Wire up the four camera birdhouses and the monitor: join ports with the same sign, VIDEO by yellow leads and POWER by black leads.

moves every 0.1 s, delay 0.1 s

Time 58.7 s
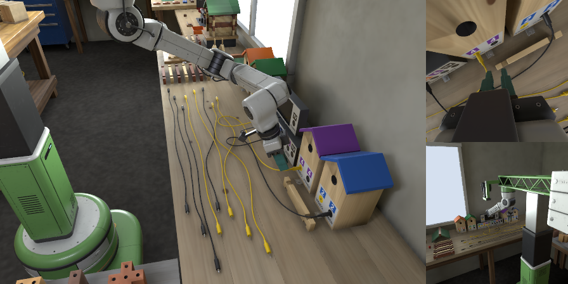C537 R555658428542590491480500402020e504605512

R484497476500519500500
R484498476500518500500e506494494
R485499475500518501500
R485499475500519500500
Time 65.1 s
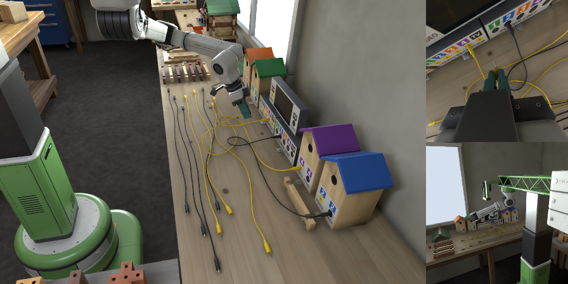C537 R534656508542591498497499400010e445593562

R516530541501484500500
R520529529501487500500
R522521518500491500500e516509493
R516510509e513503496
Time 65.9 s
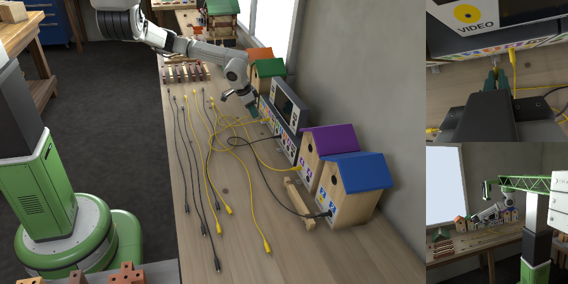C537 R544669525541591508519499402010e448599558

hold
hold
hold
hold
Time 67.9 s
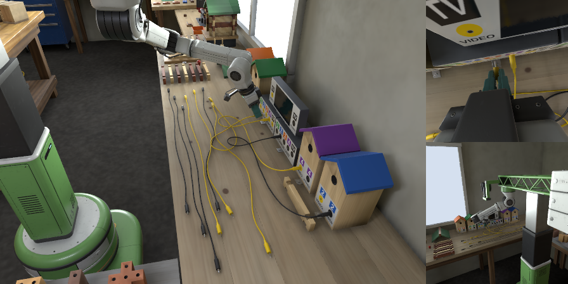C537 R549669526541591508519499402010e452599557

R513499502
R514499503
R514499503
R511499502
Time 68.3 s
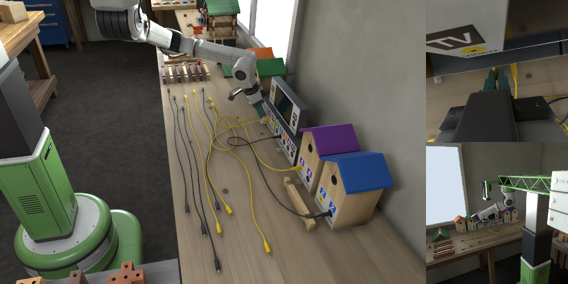C537 R552669526540592507519499402010e456599557

R510499502
R504499501
R498499500
R497499499
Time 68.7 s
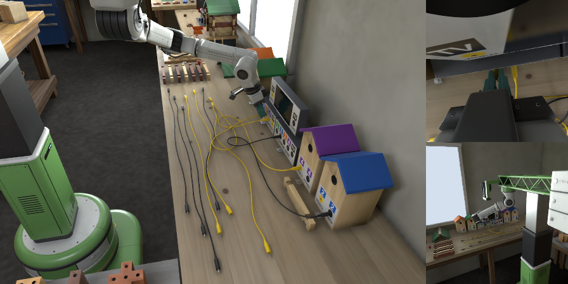C537 R552669526540592508519500402010e455599557

hold
hold
R498499499500500500510
hold
hold
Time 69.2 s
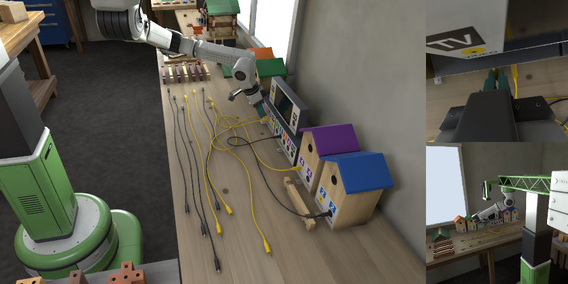C537 R552669526542590508519500402010e454600557

hold
hold
hold
R498498500500499500500
R489489501500496500500e493494505
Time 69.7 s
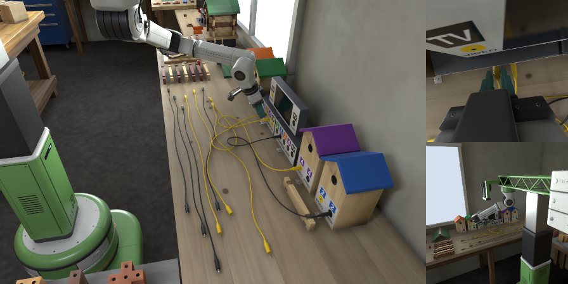C537 R552669526542591508520500402020e454599557

R480480502500493500500e486491508
R476478505500488500500e483494507
R477482508500483500500e484499504
R477486512500480500500e485501502
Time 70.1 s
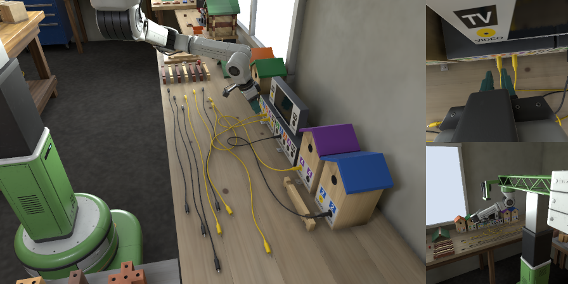C537 R544661528540590513533500405020e447597560

R477489515500480500500
R478493518500480501500
R479495520500480501500
R479497521500480500500
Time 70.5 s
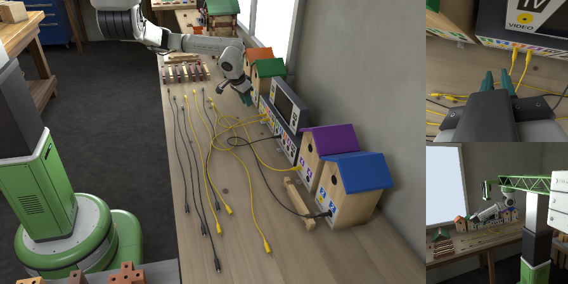C537 R534657534534591524559500419020e441599560

R479499523500480500500
R480500523500480500500e487503500
R481500523500480500500
R480499522500480500500
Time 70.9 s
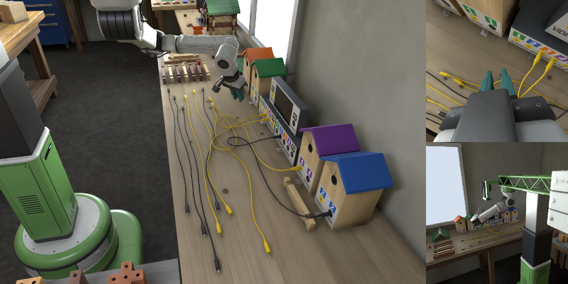C537 R526657544526591533580499439020e434601559

R480499522500480501500
R480500522500480501500
R480500522500480500500
R479500522500480500500
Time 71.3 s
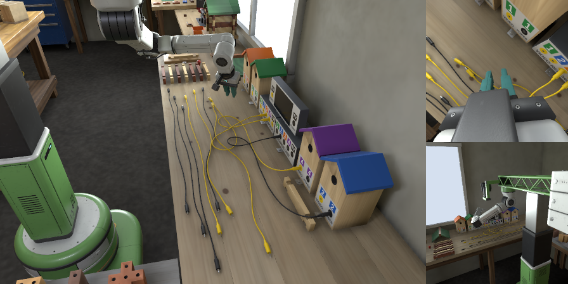C537 R517657553515591539594499465020e429603558

R479501521501481500500e491502498
R480501522501481501500e492502498
R480502522500480500500e492503497
R480504521500480500500
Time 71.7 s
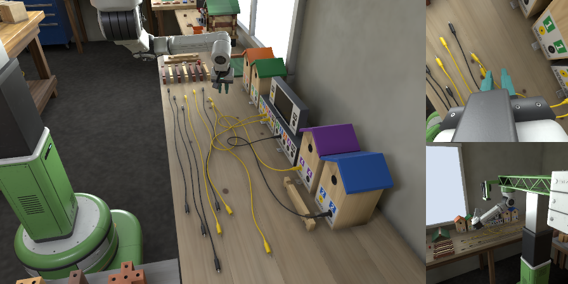C537 R509657562503591542600500493020e425605557

R480506520500480500500
R481508519500480500500
R481510519500480500500
R482513517500483501500
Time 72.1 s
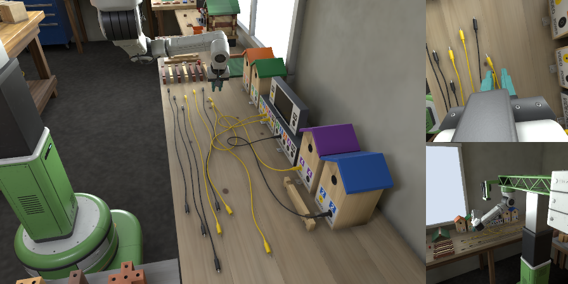C537 R501660571491591541597499522020e422608554

R485514515500487501500
R491510510500492500500e497502498
hold
hold
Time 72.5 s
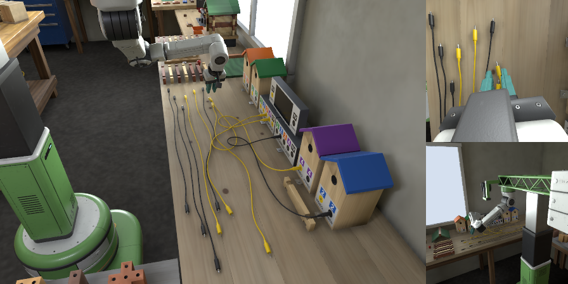C537 R495665576484591539592500538020e421610553

hold
hold
R500510500500500500496
R501520500500499500500
R501524500
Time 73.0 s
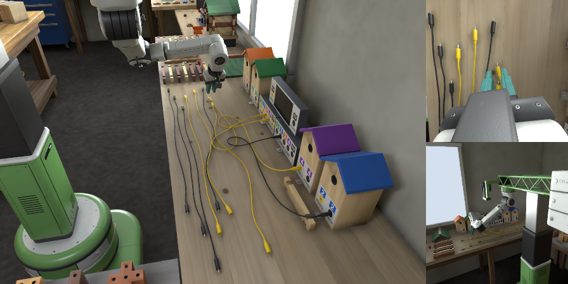C537 R495668576484591538592500539020e422611552

R501521500500499500500
R500517499
R500513500
R500507500
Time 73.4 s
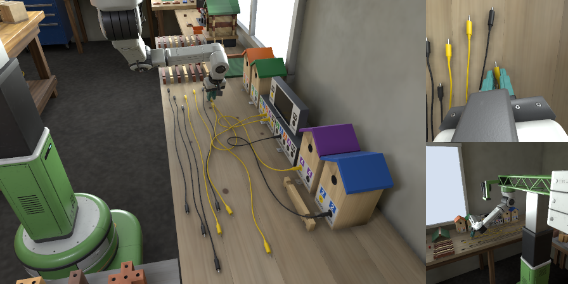C537 R496676576483591538592500540016e423615549

hold
hold
R500500500500500500484
hold
hold
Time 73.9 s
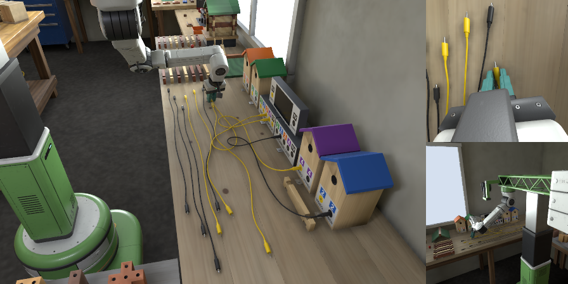C537 R496677576483591538592500540014e423615549

hold
hold
hold
hold
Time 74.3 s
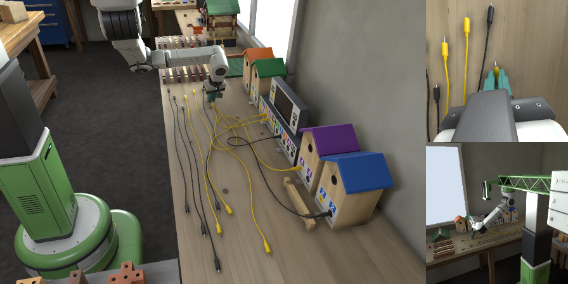C537 R496677576483591538592500540010e423615549

hold
R501488501501504500500e497492507
R502477503501509500500e495485511
R503474505500513500500
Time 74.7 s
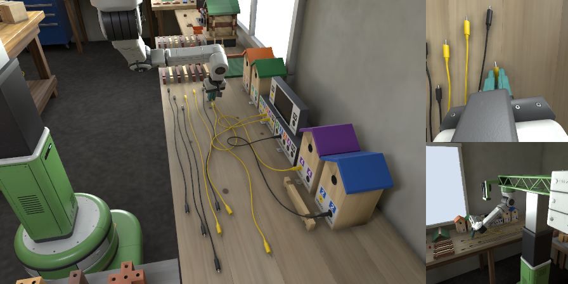C537 R496673577486590540594500534010e421612552

R504477505499516500500
R505479506500519500500
R506479507500519500500
R506480510500519500500
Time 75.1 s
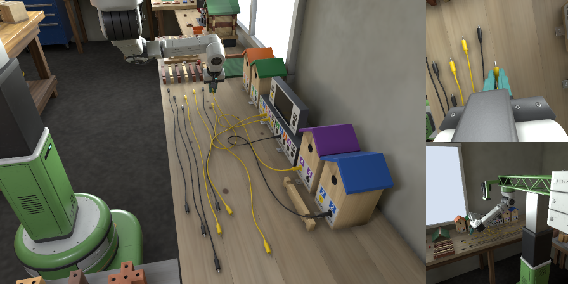C537 R498664579496591542600500509010e417605555

R507482511500519500500e491481509
R508485513500519500500e493481509
R510487515500518500500e494483508
R511489517500518499500
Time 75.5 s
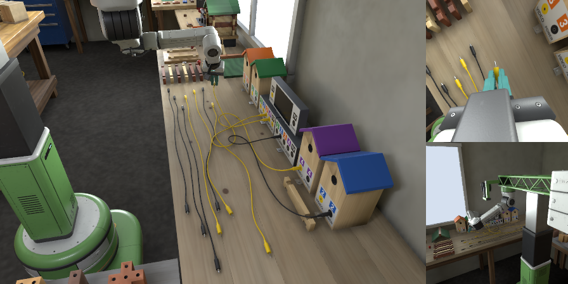C537 R502657585508591541598500482010e414598559

R511491517500519499500
R511495518500519500500
R511498518500519500500
R512500518500519500500
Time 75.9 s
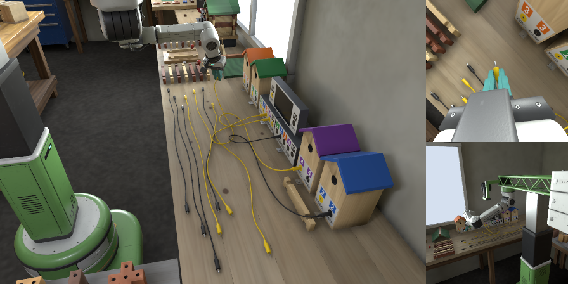C537 R507655592519591537590500456010e413594561

R512501518501518499500e502492504
R512502518501518499500
R512504517500519500500
R512506516500519500500
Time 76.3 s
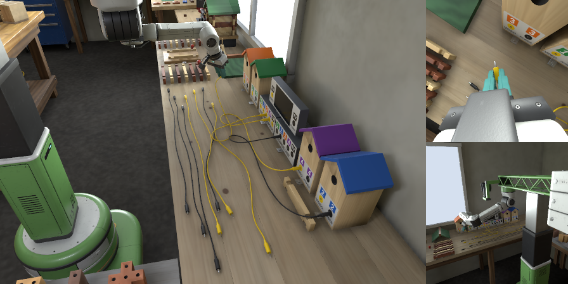C537 R512656600528591531574500433010e415591562

R513507515500519500500
R512509513500519500500
R513511511500519499500
R512514510501519499500
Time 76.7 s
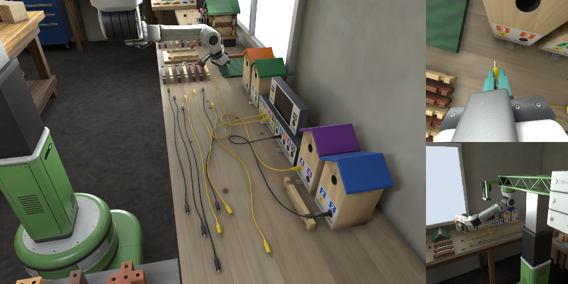C537 R517660606536591522553499415010e420593562

R512515508501519500500
R512515507501519500500
R513515506500518500500e522506498
R516512507500514500500e526503499
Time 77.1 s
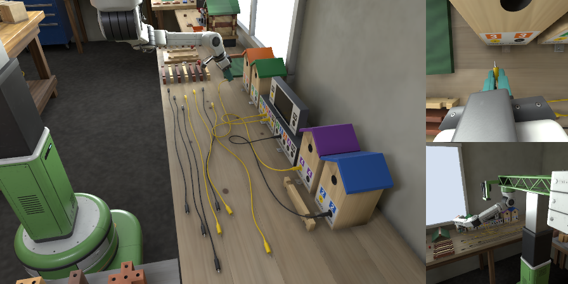C537 R522666609541590512529499404010e428596561

R519509506500510500500e528502498
R513505504
R504501502501502500500
R500499500
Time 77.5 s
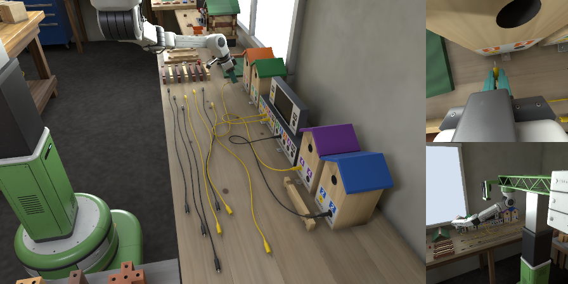C537 R528669611542590508520500402010e436597561

hold
hold
hold
R506499501
R513499503
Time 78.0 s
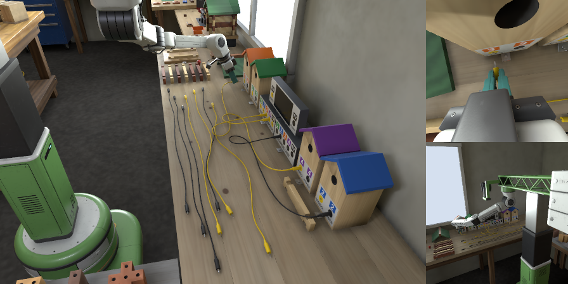C537 R528669611542590508520500402010e437597561

R515499503500500501500
R512499502
R511499502
R512500502
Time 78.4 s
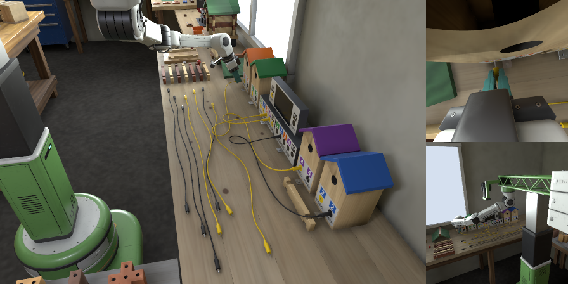C537 R533669612541591508519500402010e444596561

R514500502
R514499502
R512499502
R509499502
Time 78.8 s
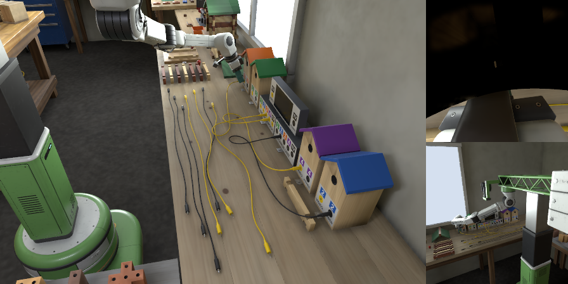C537 R536669612539592507519499402010e449595560

R504499501
R498499500
R497499499
hold
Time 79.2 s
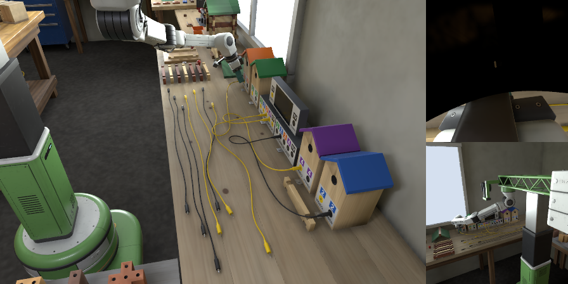C537 R536669612541591508519500402010e447596560

hold
R498499499499500500510
hold
hold
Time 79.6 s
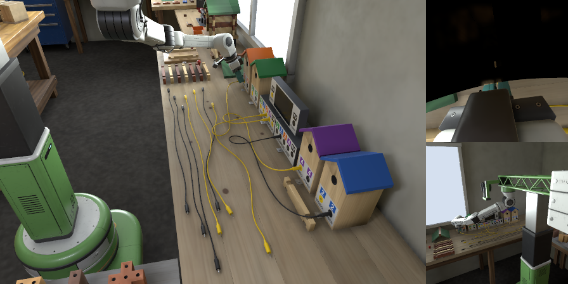C537 R536669612541591508520500402014e447596560

hold
R498498499
R491489497500497500500
R482480494500494500500e467490508
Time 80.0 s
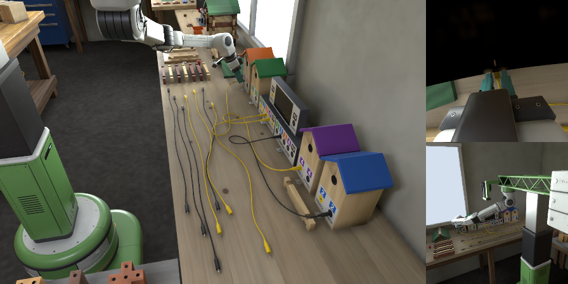C537 R534667612541591509521500402020e443596561

R479479491500489500500e462488508
R480483488500484500500e466489506
R482487485500481500500e471491504
R482488484500481500500e474490503
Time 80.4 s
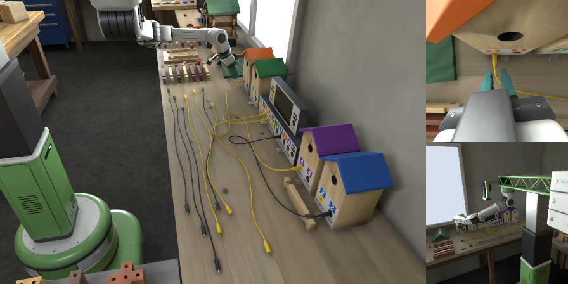C537 R525659607539591518541500409020e429591564

R483492482499481500500
R485494481499481500500
R486497479499481500500
R486498478500481500500
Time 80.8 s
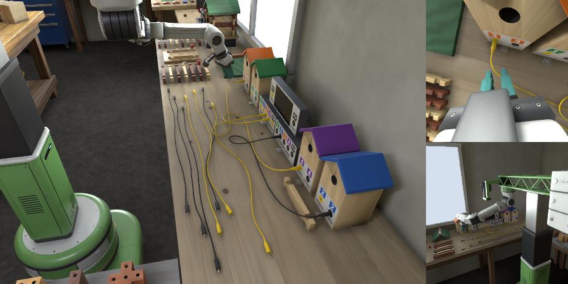C537 R519657599533591527564500423020e421589564

R486499477500481500500
R487500476499481500500e495501499
R487500477499481500500
R487499478500481501500
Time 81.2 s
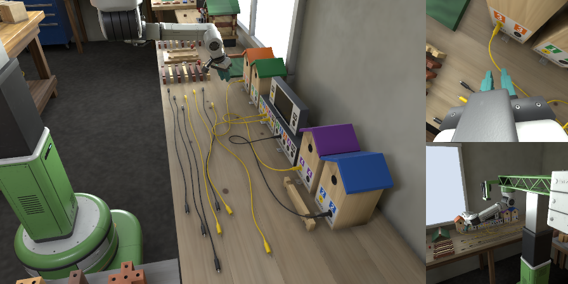C537 R513657589524591535583499444020e417590563

R487500477500481501500
R488500477500481500500
R487501477500481500500
R487503476500481500500
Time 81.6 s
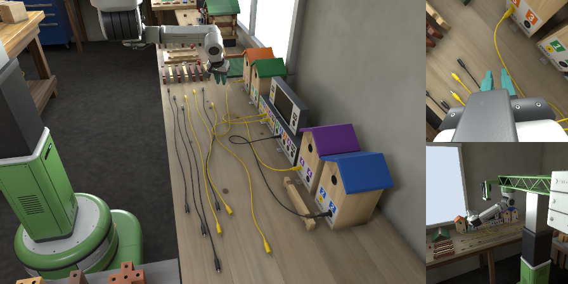C537 R508657580514591540595500469020e417594561

R487504477500481500500e504510496
R487506477500482500500
R487508477500482501500
R488511477499482500500
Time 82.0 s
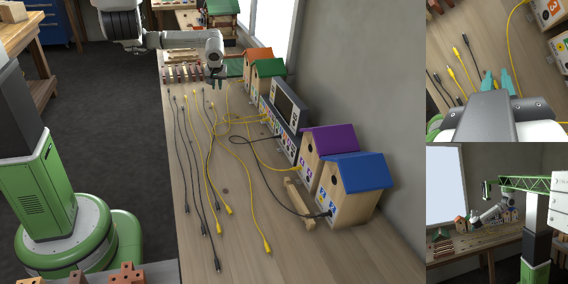C537 R502660570502591542600500495020e419600559

R489513480500484500500
R490514482500487500500
R494509488500493501500
hold
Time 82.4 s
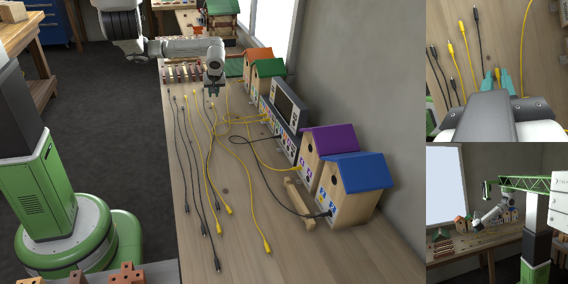C537 R498665563495591542599500514020e420607555

R500500500500500500500
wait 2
R499510500500500500496
R499521500e500505496
R500525500
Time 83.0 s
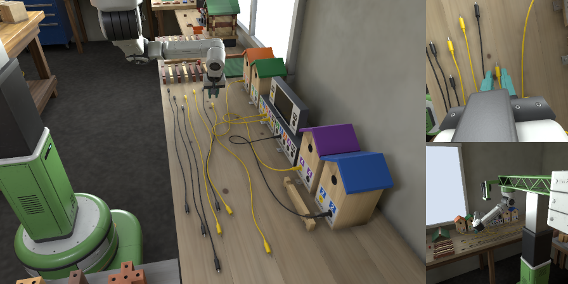C537 R498668563494591542599500514020e420608554

R501522500
R500518499
R500513500
R500508500
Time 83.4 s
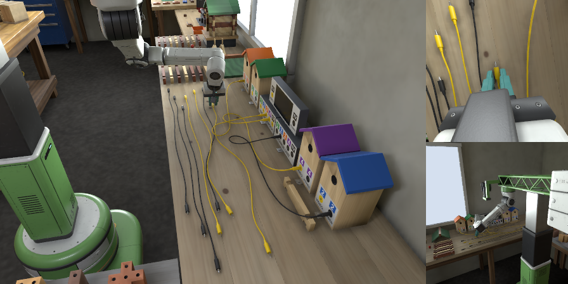C537 R498676563494591542599500514016e420611552

hold
hold
R500501499499500500484
hold
hold
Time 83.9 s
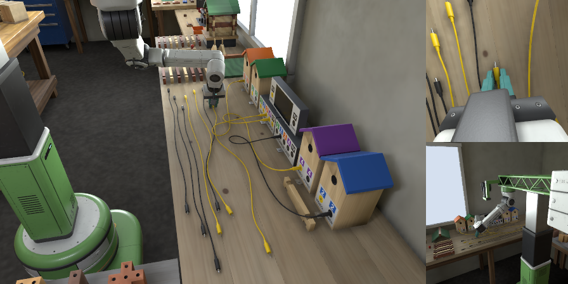C537 R498677563494591542599500514016e420611552

hold
hold
hold
hold
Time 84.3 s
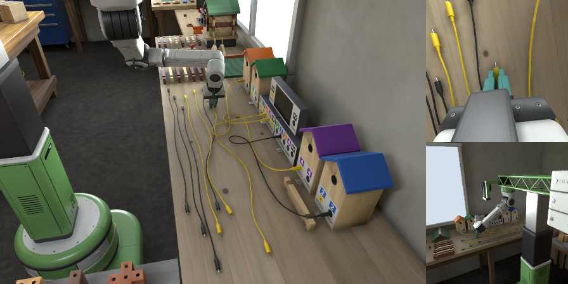C537 R498677563494591542599500514010e420611552

hold
R503488499500504500500
R505476497500509500500
R505470496500514500500e496480513
R506472495500517500500e495478513
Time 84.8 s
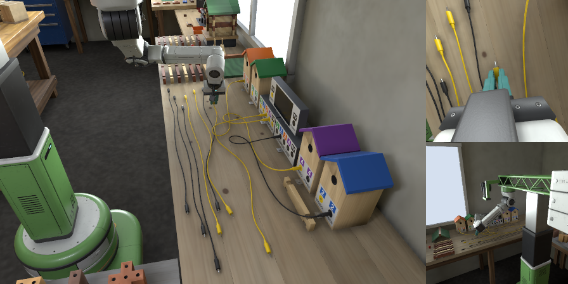C537 R500670562499591542600500502010e419607555

R509474493500519500500e497480512
R512476491500519500500e500482510
R514479489500519500500e503484509
R516482487500519500500e506485508
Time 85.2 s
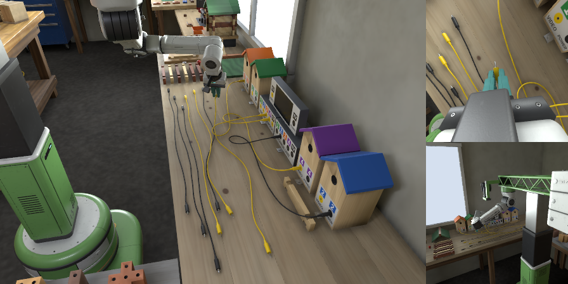C537 R504660558511591541597500475010e419599559

R519486485500518500500e509489507
R520489483500518499500e511490506
R521494482500519499500
R521497481500519500500
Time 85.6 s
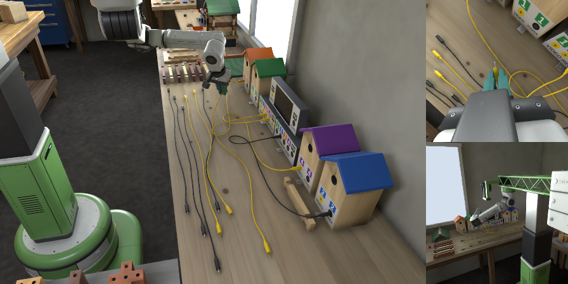C537 R513655551522590537587500450010e423594562

R522500481500519500500
R522501481500519500500
R522503482500519500500
R522505482500519500500
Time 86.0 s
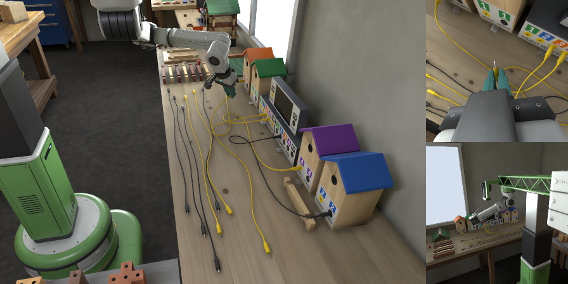C537 R522655544530591530569500428010e430593563

R522508483500519499500e515496501
R521510485500519499500
R520514488500518500500
R519517489500518500500
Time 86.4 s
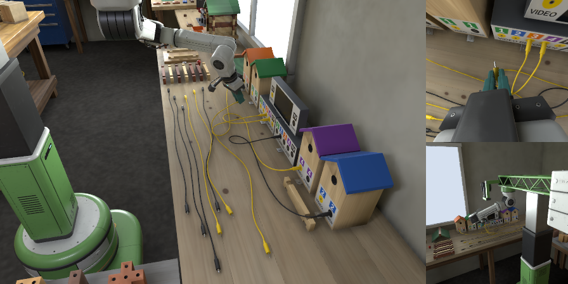C537 R531660537538590520547500412010e436592563

R518518491500519500500
R518517493500518499500
R520515496500514499500
R522511498500510500500e519499498
